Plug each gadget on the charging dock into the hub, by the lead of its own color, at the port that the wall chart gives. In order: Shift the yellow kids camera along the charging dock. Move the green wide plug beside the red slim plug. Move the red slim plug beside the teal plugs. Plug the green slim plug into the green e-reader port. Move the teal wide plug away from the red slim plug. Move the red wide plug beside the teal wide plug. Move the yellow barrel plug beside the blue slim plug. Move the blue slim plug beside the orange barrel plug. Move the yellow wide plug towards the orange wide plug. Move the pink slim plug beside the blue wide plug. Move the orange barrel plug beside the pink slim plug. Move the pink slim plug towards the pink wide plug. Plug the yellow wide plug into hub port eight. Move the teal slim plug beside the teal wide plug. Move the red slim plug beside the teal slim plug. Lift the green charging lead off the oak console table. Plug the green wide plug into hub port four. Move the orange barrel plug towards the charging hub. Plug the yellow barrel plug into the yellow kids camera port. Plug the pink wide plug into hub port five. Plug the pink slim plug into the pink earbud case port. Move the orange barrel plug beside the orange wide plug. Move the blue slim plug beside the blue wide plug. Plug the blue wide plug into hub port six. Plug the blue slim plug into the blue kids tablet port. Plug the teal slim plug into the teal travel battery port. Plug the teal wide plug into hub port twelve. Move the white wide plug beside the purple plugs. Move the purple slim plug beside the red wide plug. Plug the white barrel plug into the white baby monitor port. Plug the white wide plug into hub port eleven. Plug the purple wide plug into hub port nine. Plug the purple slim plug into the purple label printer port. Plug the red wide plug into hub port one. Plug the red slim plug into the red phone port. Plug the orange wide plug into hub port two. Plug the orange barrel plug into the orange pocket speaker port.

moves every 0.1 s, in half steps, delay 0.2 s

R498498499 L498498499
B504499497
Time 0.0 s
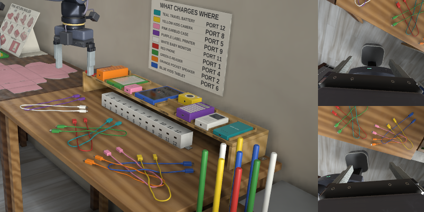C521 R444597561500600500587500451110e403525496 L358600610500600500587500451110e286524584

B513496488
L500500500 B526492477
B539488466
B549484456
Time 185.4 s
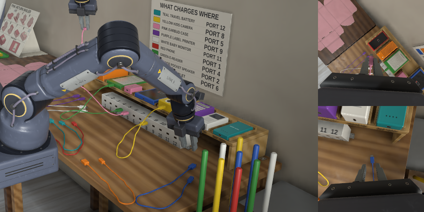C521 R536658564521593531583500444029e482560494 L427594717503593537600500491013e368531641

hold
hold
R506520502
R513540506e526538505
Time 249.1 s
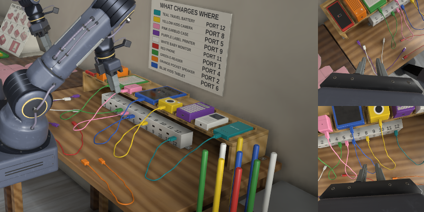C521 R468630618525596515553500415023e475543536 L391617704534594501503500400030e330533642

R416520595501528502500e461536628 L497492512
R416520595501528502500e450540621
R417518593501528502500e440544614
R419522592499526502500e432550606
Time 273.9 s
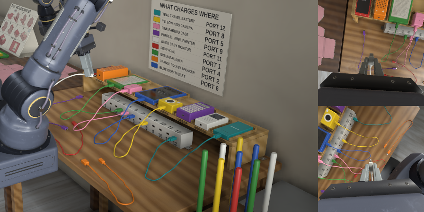C521 R449612601525597493474500403011e461533535 L403614687519597518571500429016e336526630

hold
R501498496 L502498494
R515498483500498500500 L514496479
R532498465500496500500 L528494460
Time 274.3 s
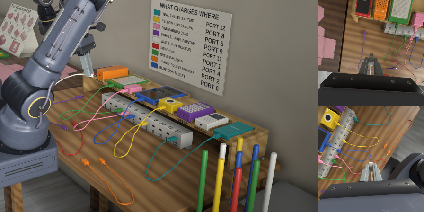C521 R449612601525597493474500403011e461533535 L403614687519597518571500429016e336526630

R551496450500496500500 L541494441
R560496440501494498500 L550492429502502501500
R564494439501492498500 L553492425500502500500
R565494437500492500500 L553492425
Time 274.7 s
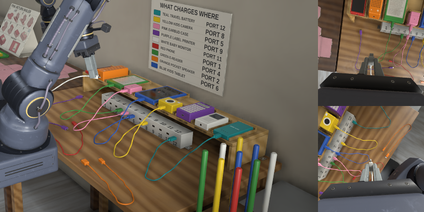C521 R455611595525597494476500403011e460531527 L408614680519597518571500429016e337526630

R565494437500494500500 L553494425498502499500
R565496437498494499500 L552494425500502500500
R562496438498494499500 L553492425
R564496439500494500500 L553492425500502500500
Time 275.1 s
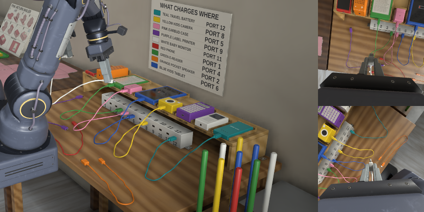C521 R469611583525597495482500402011e450528512 L420612664518597518570500429016e339526632

R565494437501492498500 L553492425
R564494439501492498500 L551494427
R564496441500492500500 L551494427501502498500
R568498440500492500500 L553492425
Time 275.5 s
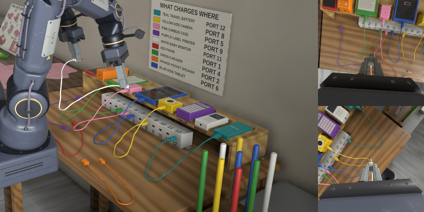C521 R483610570526597496487500401011e439526505 L431611649518597518569500428016e347527636

R575500444500492500500 L553494425
R583502448499490498500 L555498428498502499500
R590506450499490498500 L563506428e582516510
R594510451501490498500 L572516426e596522503
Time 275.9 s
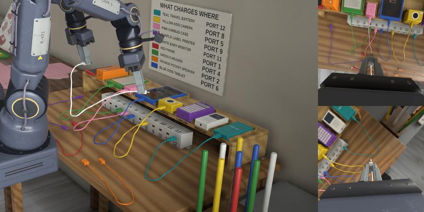C521 R498610558525597498492500400011e435525504 L442610634519596518569500427016e358528638

R594510453500490500500 L578526426501502498500e603526493
R594508451500490500500 L583530425
R592508452501490498500e558524493 L584532428501502498500
R587508455501490498500 L583534429
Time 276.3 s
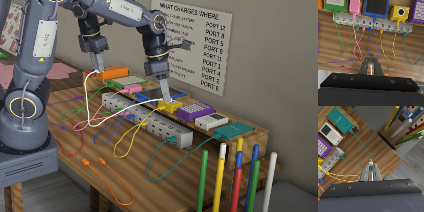C521 R517612548526597500500500400011e443527505 L457613618519597517568500427016e378532638

R573506462499490498500 L586534428500502500500
R555504473 L585536430501504498500
R526500486 L583542438
R505498497500498500500 L579554453499502498500
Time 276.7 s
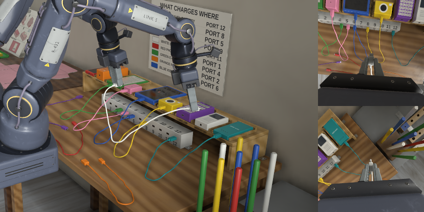C521 R536614538526597502507500400011e454532503 L475620603519597518567501426016e400540630

L567574481e569566475
L554592508501502498500e558568493
L544600529501502498500
L541604534
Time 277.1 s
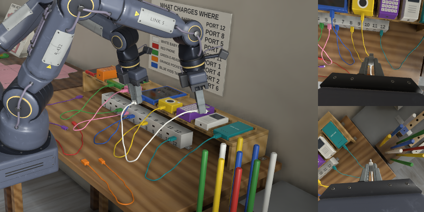C521 R540614536526597502509500400011e457533503 L492633593519597517566500425016e416552621

L538602535499502498500
L537596539
L539576540
L541556540501502498500
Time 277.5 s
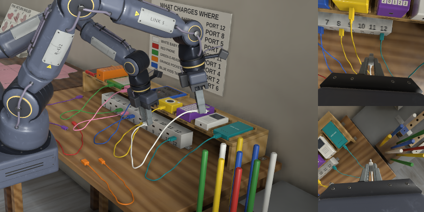C521 R539614537526597502509500400011e457533503 L501654598519597517565500424016e425566621

L539534538
L536518535
L523506523
hold
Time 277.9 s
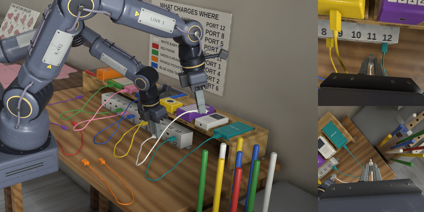C521 R539614537526597502509500400011e457533503 L510667606520596517564500424016e431579621

L498498501500500500500
hold
hold
hold
